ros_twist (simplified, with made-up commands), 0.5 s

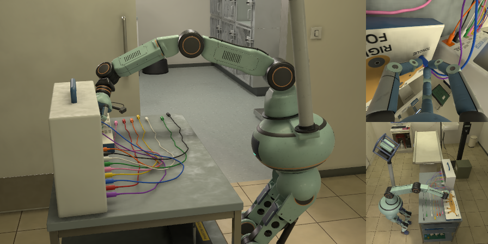R 686 226 74, 13 73 -68, 15 66 74, 11, tips 0 -19 147, 10 6 146, -8 5 146. Base. Camera 329 1868 621, 2 -95 -30, -100 -1 -1

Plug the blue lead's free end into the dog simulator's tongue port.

twist: {linear: {x: -0.011, y: -0.050, z: 0.054}, angular: {x: -0.21, y: -0.03, z: 0.07}}
gripper: {position: 0.028}
thumb: {thumb_x: 0.000, thumb_y: 0.000, thumb_z: 0.000}
index: {index_x: 0.034, index_y: 0.007, index_z: 0.006}
middle: {middle_x: -0.037, middle_y: 0.010, middle_z: 0.008}
cmd_vel: {linear: {x: 0.000, y: 0.000}, angular: {z: 0.000}}
